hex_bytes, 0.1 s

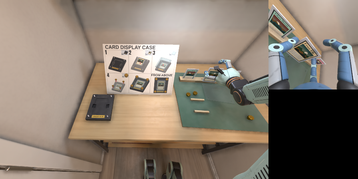R 477 411 472, 15 31 94, 89 -45 1, 77, tips 0 -53 147, 34 20 146, -39 25 146. Base. Camera 571, 0 79 62, 100 0 0

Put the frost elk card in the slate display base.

83E6DA76484C76A830902800800800800800800800800800800800800
